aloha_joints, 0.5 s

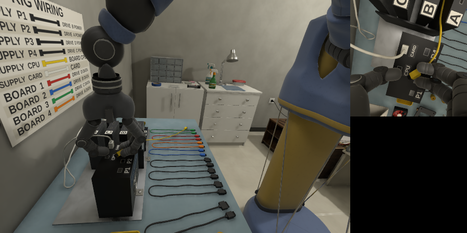R joints 154 46 111 92 10 36 5, 267 -1021 956, -4 -1 -100, -27 96 0, 26, tips 0 -25 158, 15 24 160, -15 24 160. Torso joints 684. Base. Camera 622 -898 1231, -91 9 -41, 6 100 7
[2.681, 0.803, 1.931, 1.603, 0.181, 0.636, 0.092, 0.17, 0.000, -0.025, 0.158, 0.015, 0.024, 0.160, -0.015, 0.024, 0.160, 0.684, 0.000, 0.000, 0.000]

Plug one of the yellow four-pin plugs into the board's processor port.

[2.687, 0.797, 1.924, 1.632, 0.180, 0.632, 0.449, 0.18, 0.000, -0.025, 0.159, 0.015, 0.025, 0.160, -0.015, 0.024, 0.160, 0.685, 0.000, 0.000, 0.000]
